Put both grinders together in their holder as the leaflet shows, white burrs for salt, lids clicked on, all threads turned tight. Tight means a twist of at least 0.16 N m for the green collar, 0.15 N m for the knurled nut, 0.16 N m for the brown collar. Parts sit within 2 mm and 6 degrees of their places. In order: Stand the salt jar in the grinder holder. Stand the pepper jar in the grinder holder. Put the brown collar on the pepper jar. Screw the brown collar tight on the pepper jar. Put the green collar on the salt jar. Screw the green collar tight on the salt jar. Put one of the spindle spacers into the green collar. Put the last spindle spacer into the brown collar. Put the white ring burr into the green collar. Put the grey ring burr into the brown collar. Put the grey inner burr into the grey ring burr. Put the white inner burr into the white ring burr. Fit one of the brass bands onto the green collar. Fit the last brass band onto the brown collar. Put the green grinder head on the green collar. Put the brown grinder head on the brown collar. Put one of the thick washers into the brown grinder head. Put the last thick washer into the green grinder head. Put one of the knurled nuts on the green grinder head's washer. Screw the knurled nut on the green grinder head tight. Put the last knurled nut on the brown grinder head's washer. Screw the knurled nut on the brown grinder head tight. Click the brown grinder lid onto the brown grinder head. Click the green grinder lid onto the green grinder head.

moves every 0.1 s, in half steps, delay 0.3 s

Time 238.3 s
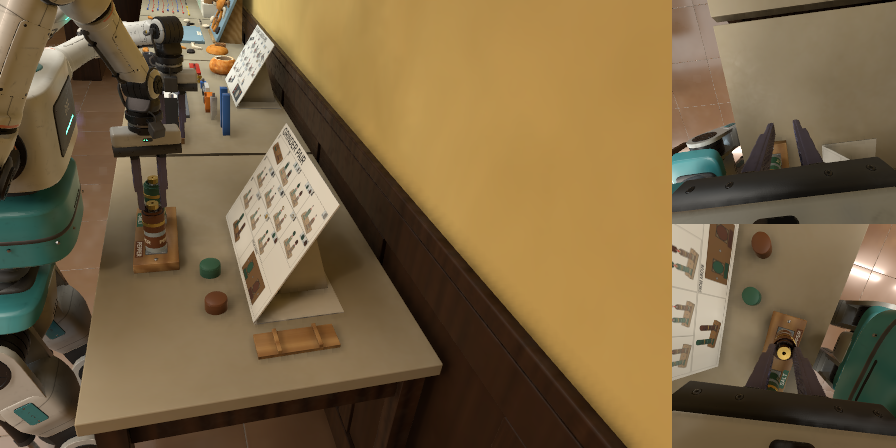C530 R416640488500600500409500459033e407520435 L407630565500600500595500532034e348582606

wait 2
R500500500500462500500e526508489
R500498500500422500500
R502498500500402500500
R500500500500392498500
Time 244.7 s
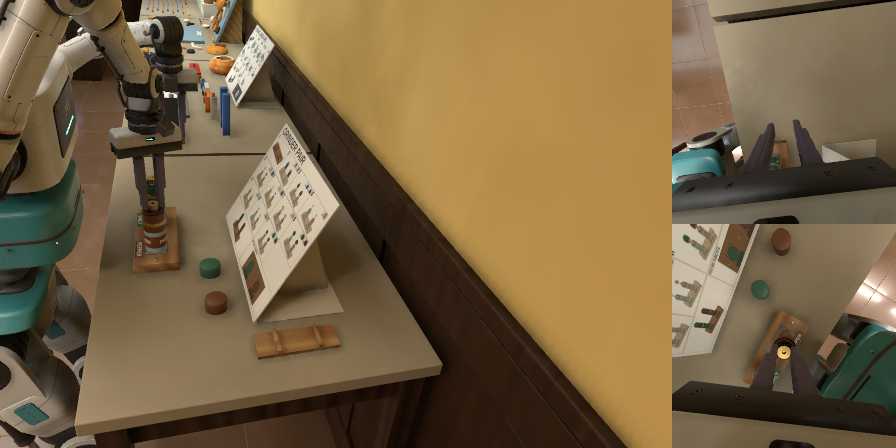C530 R416640488500600500415500447023e412522433 L407630565500600500595500532034e348583606

hold
hold
R500500500500462500500
R500500500500422500500
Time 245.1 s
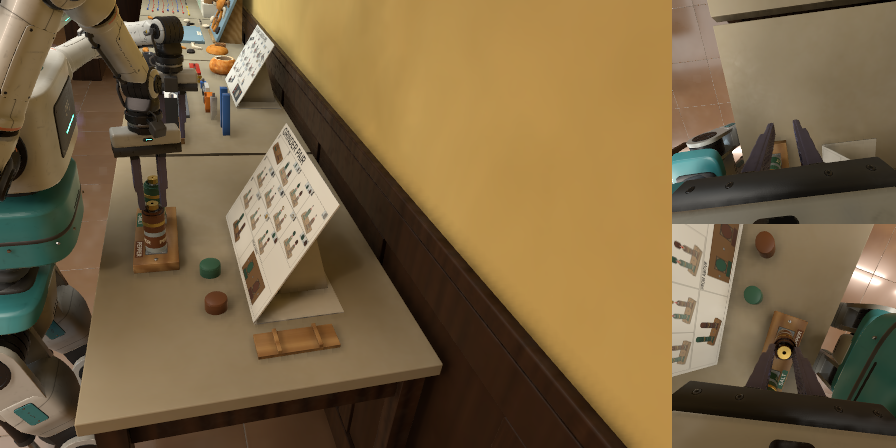C530 R416640488501600500411501455033e410521434 L407630565500600500595500532034e348583606

R500500500500400500500
R500500500498392500500
R500500500498390500500
R500500500500388500500
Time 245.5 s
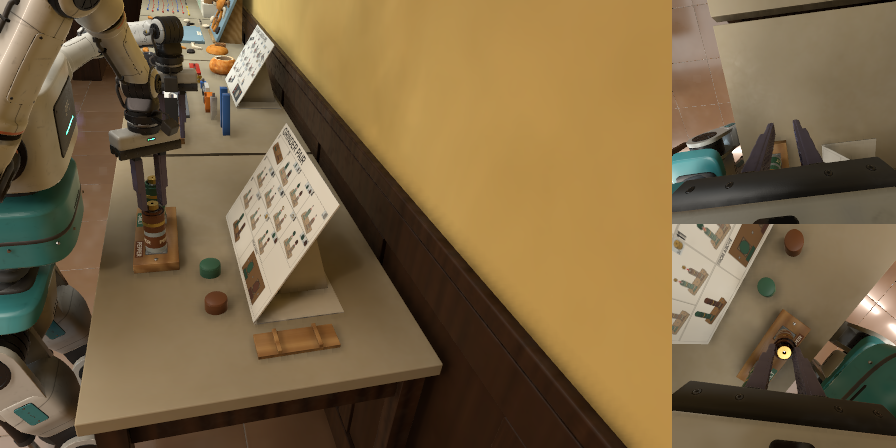C530 R416640488501600500435501424033e414523432 L407630565500600500595500532034e348583606

R500500500502388500500
R500500500500388500500
R500502500500388500500
R500502502500388500500e538538488
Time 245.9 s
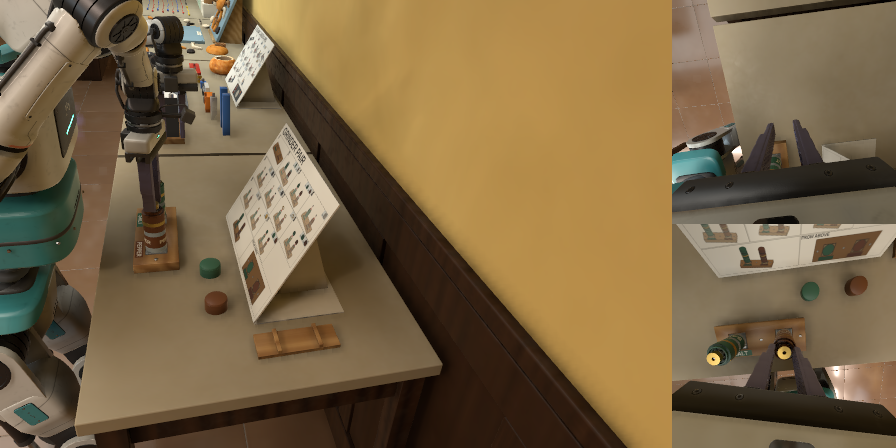C530 R416640488501600500516500401033e427530427 L407630565500600500595500532034e348583606

R500500500500388500500
R500500500500388500500
R500500500500388500500e528536495
R500500500500388500500
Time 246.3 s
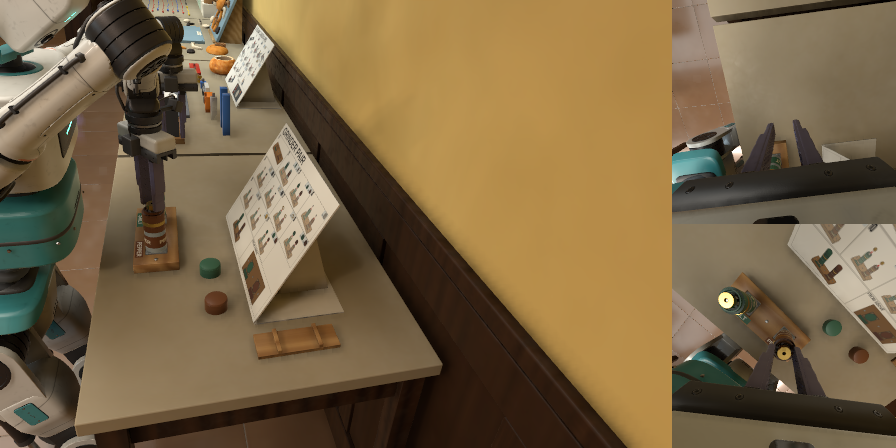C530 R416640488500600501586500448033e437539424 L407630565500600500595500532034e348583606

R500500500500388500500
R500502498500388500500
R500502500500388500500e516530500
R500500500500388500500
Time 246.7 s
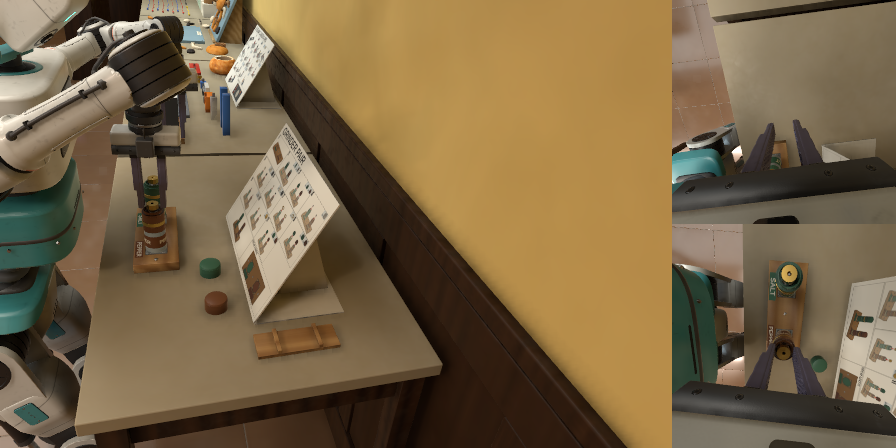C530 R416640488500600501595500532033e443547422 L407630565500600500595500532034e348582606

R500500500500388500500
R500500500500386498500
R500500500500386498500e510524506
R498500500500388500500
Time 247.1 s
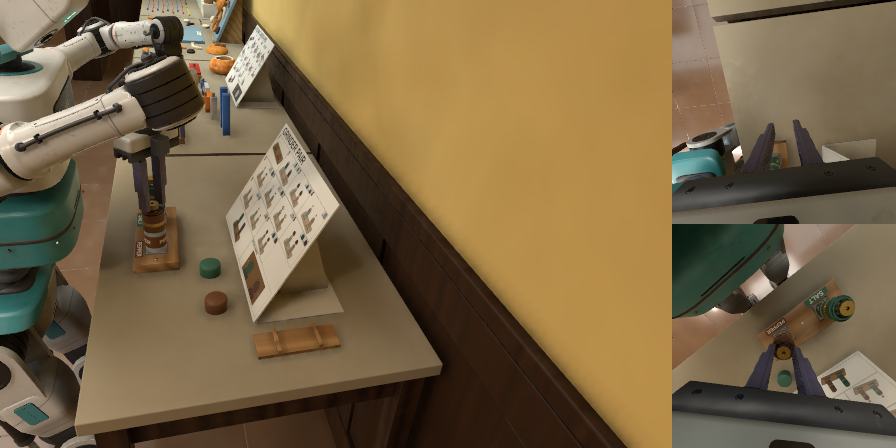C530 R416640488499600501537500593033e448555422 L407630565500600500595500532034e348582606

R500500500498388500500
R500500500500388500500
R500500500500394500500e507522502
R500500500500408498483
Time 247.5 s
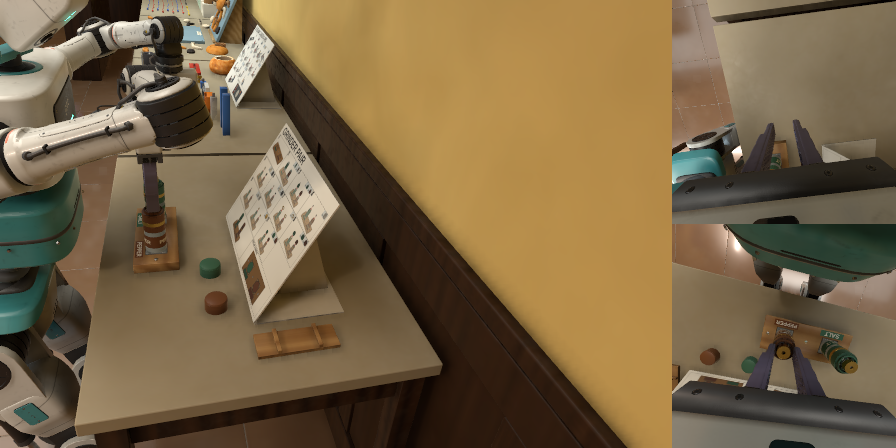C530 R416640488499600500453500588033e451562422 L407630565500600500595500532034e348582606

R500500500500444498500
R500502500500478500500
hold
R500500500
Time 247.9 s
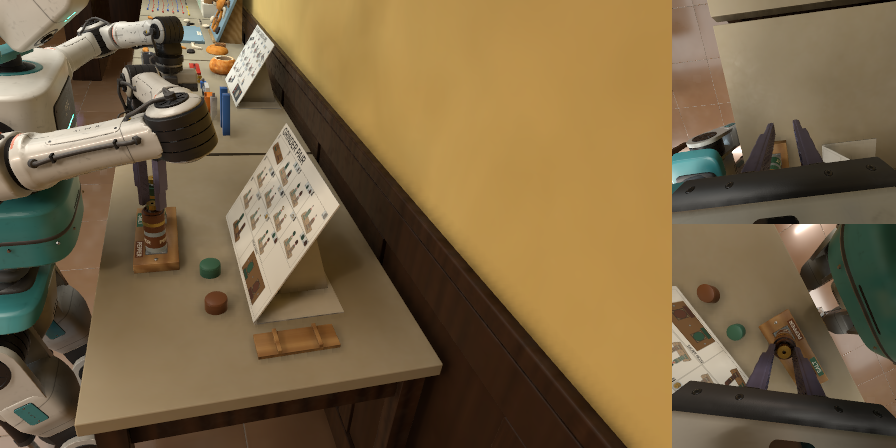C530 R416640488500600500406500533033e453567423 L407630565500600500595500532034e348582606

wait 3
R500500500500500500504
hold
hold
R500500500500540500500
R500498500500580500500e493478498
R500498500500598500500
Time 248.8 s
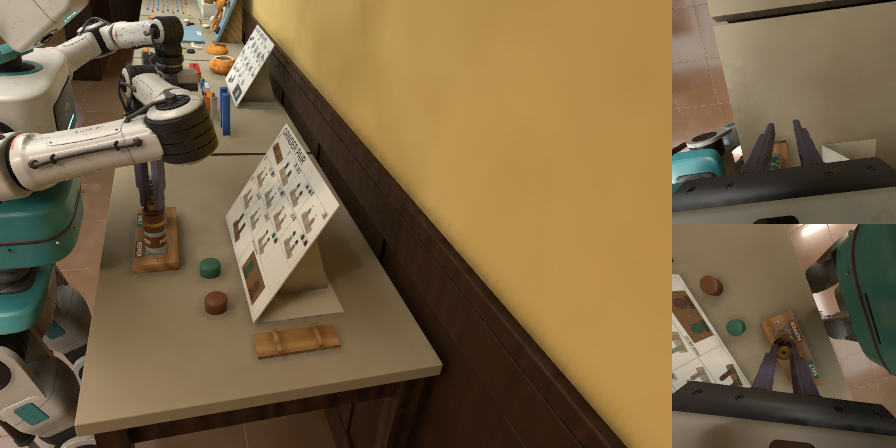C530 R416640488500600500404500529023e453568423 L407630565500600500595500532034e348582606

R500500500500608500500
R500500500500612500500e491470496
R498500500500612500500
R498500500500612500500
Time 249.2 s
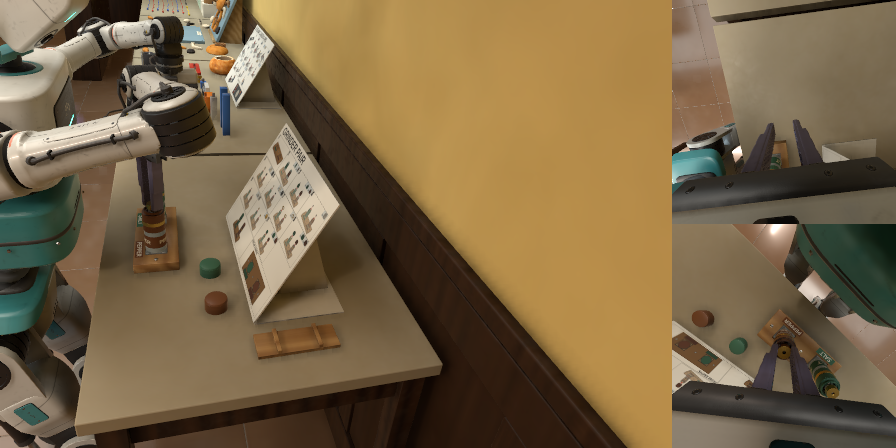C530 R416640488500600499430500571023e452565423 L407630565500600500595500532034e348583606

R498500500500614502500e486468495
R500500500502614501500
R500500500500612500500
R498500500500612500500e482466502
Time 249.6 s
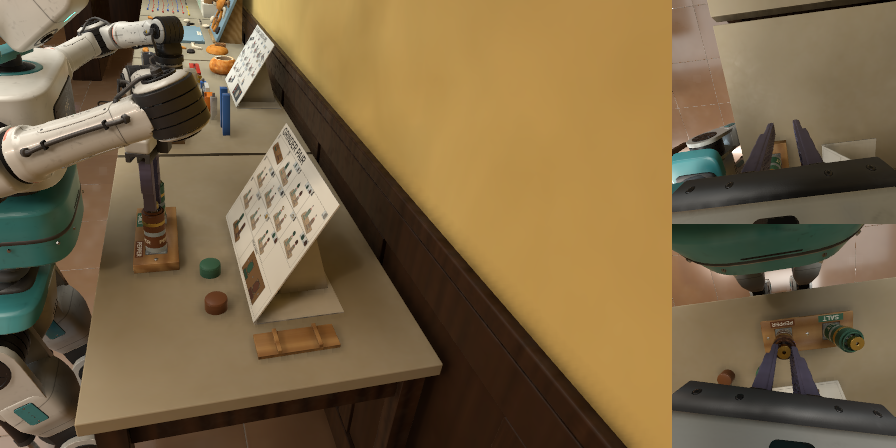C530 R416640488500600499508501600023e450559423 L407630565500600500595500532034e348582606

R498500500500614500500
R500500500500614500500
R500500500500612500500e474462504
R500500500500612500500
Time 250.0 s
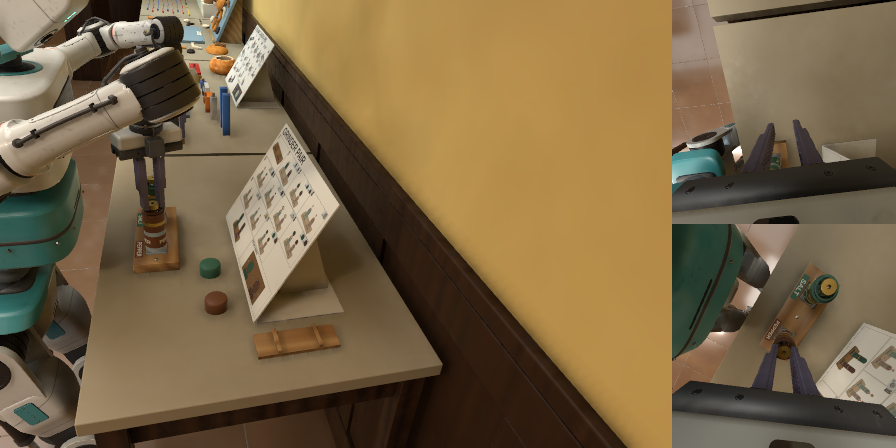C530 R416640488499600500582500557023e446551422 L407630565500600500595500532034e348582606

R500500502500614500500
R500500502500612500500e464460511
R500500502500612500500
R500500500500614500500
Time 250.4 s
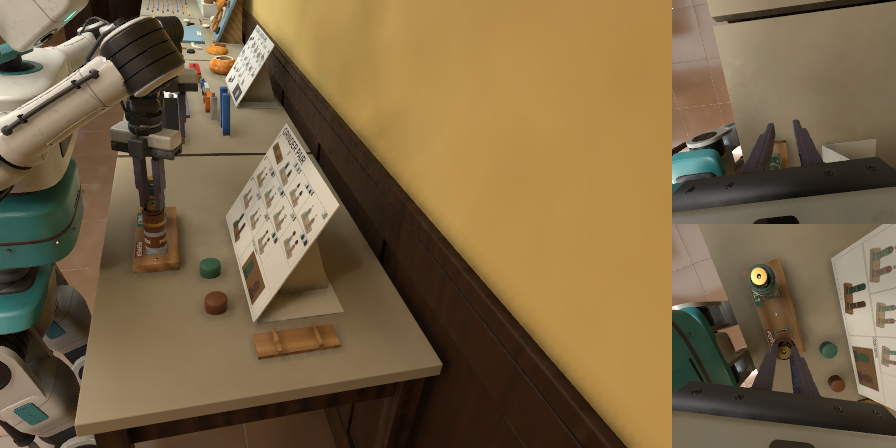C530 R416640488500600500597500474023e440543423 L407630565500600500595500532034e348582606

R500500500500612500500
R500500500500612500500
R500500502500612498500
R500500500500612498500e440462525
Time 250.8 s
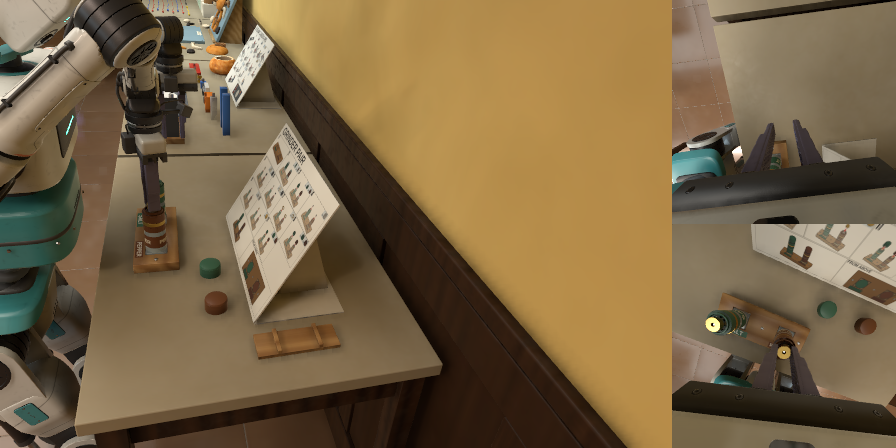C530 R416640488500600500542500409023e432534425 L407630565500600500595500532034e348583606

R500500500500612500500
R500500500500606500500
R500500500500592500510
R500500500500556500500
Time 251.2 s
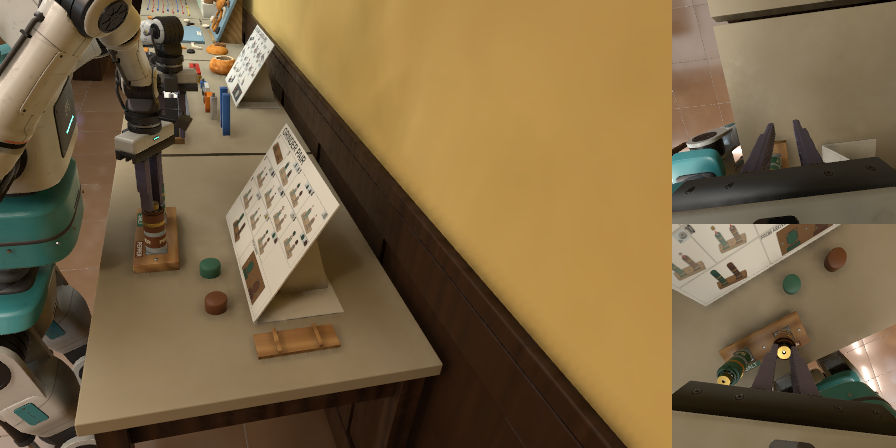C530 R416640488500600500458500409023e421526430 L407630565500600500595500532034e348582606

hold
R500500500500502500500
hold
hold
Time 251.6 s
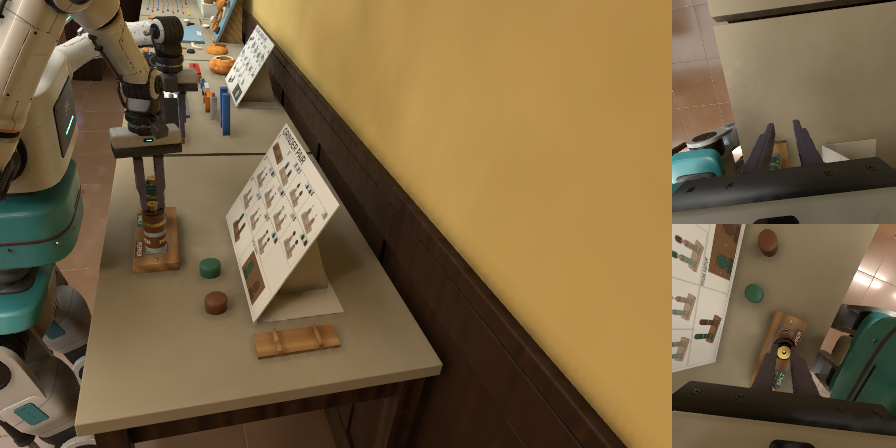C530 R416640488500600500411500454023e411521433 L407630565500600500595500532034e348582606

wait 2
R500500500498462500500
R500500500498422500500
R502500500500402500500
R502500500502392500500
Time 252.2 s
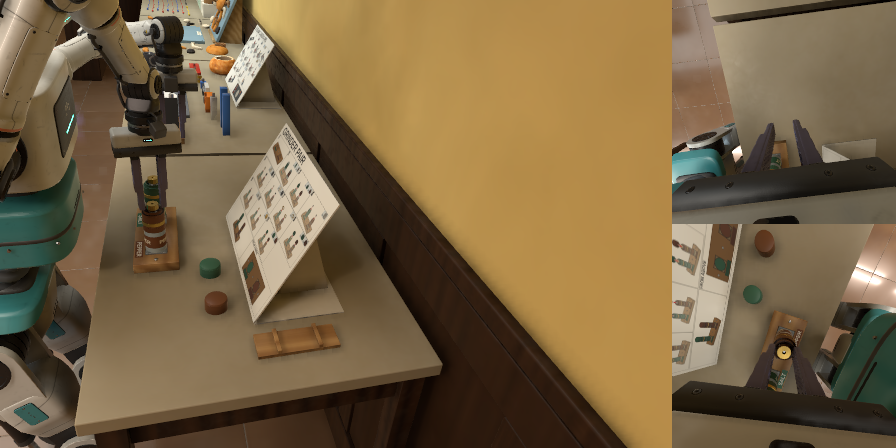C530 R416640488500600500413500451033e411521433 L407630565500600500595500532034e348582606

R500500500500388500500
R500500500500388500500
R500500502500388500500
R500500500500388500500
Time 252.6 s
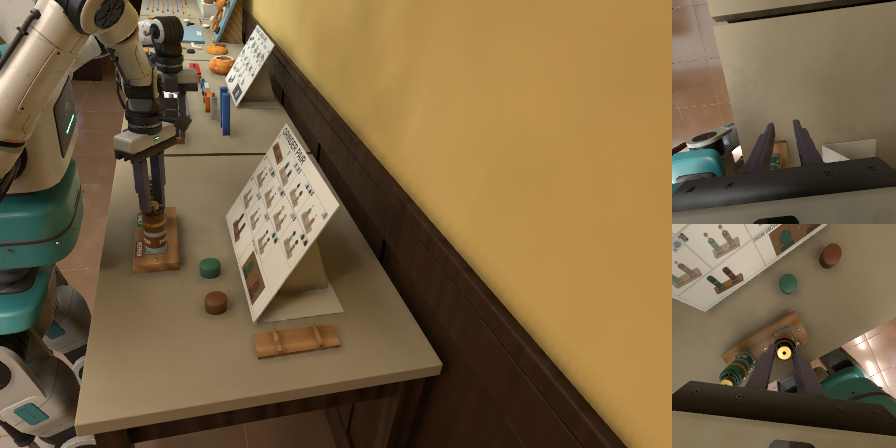C530 R416640488500600500472500404033e422526429 L407630565500600500595500532034e348582606

R500500500500388500500
R500502500500388500500
R500500500500388500500e531536490
R498500500500388500500
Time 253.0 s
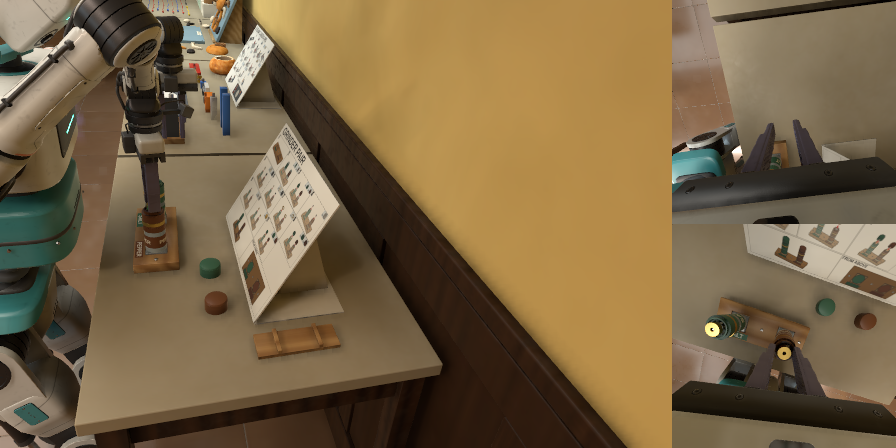C530 R416640488500600500556500417033e433535425 L407630565500600500595500532034e348582606

R498500500500388500500
R500502500500388500500e526536496
R500502500500388500500
R500500500500388500500
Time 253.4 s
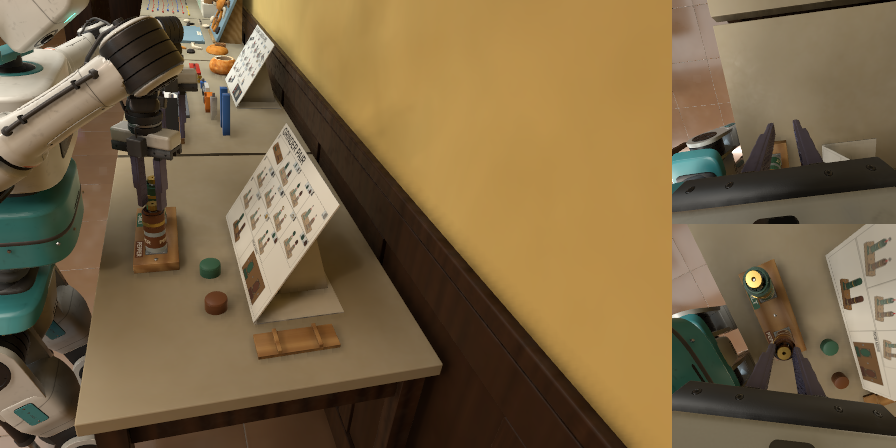C530 R416640488500600500599500489033e441544423 L407630565500600500595500532034e348583606

R500500500500388500500e518532498
R500500500500388500500
R500500500498388500500
R500500500498388500500e513528503
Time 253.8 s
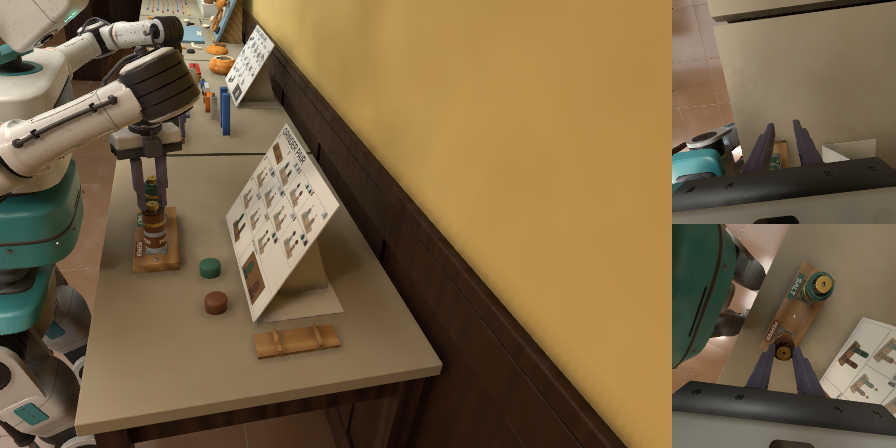C530 R416640488500600501573500569033e446552422 L407630565500600500595500532034e348583606

R500500500500388500500
R500500500500388500500
R500502498500386500500e509526504
R500500500500388500500
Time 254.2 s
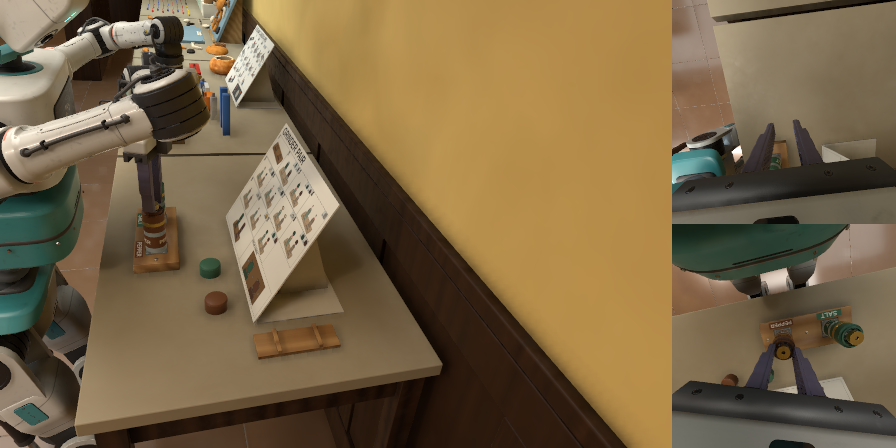C530 R416640488499600500495500600033e450559422 L407630565500600500595500532034e348583606

R500500500500396500500
R500500500500408498483
R500500500500442498500
R500502500500478500500
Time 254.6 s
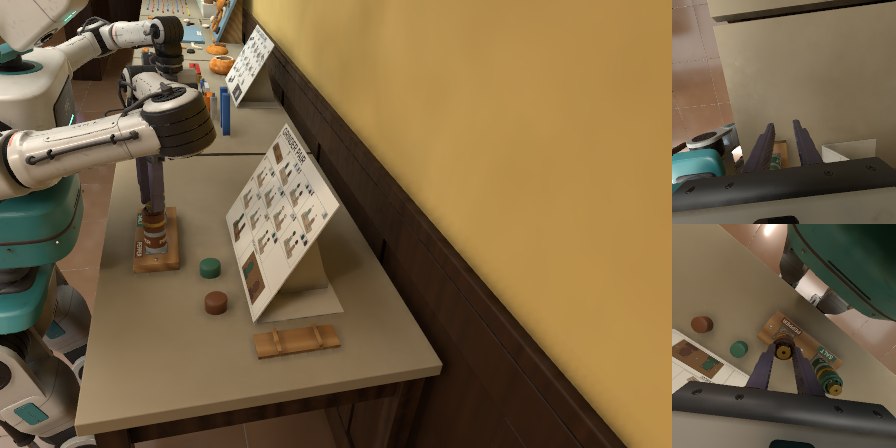C530 R416640488499600500421500561033e452565423 L407630565500600500595500532034e348582606

R500500500
hold
hold
hold
